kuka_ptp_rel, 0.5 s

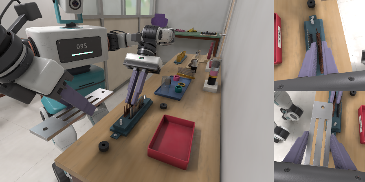R joints 97 43 -73 68 -54 104 -71, 495 -186 123, -20 58 -79, 95 33 0, 51. L joints 99 39 -85 107 -79 60 -2, 478 -2 56, 20 -58 -79, -95 -33 0, 13. Torso joints 204. Base. Camera 813 -307 326, -63 63 -45, 70 72 2

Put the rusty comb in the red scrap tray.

R: PTP_REL {A1 0.05, A2 -0.05, A3 0.01, A4 -0.12, A5 0.00, A6 0.08, A7 -0.02}
R: GRIP(41.3)
L: PTP_REL {A1 0.01, A2 -0.07, A3 0.05, A4 -0.10, A5 0.08, A6 0.06, A7 -0.04}
L: GRIP(0.0)
